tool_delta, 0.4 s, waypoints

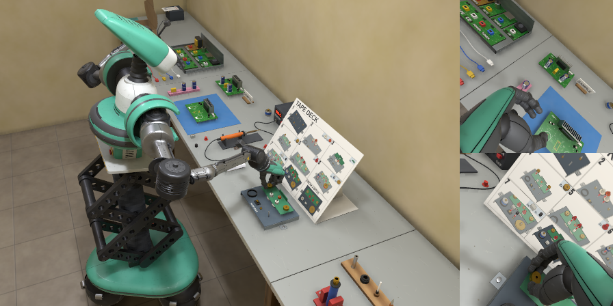R 165 1050 1219, -2 100 0, 83 2 56, 14, tips 12 31 124, 25 58 125, 6 62 125, -10 41 58, -22 41 53. L -230 897 1926, 60 61 -53, -21 -51 -83, 32, tips 15 -24 124, 24 -70 125, 6 -70 125, -10 -40 66, -21 -39 60. Base. Camera 1096, 1 60 80, 100 -2 0

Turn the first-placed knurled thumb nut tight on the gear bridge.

R493501501499500593486t504514495i498496498m500493498r499502498l500501498 L501500501500500500499t500501500i500500500m500501500r500500499l500500500 B500500500
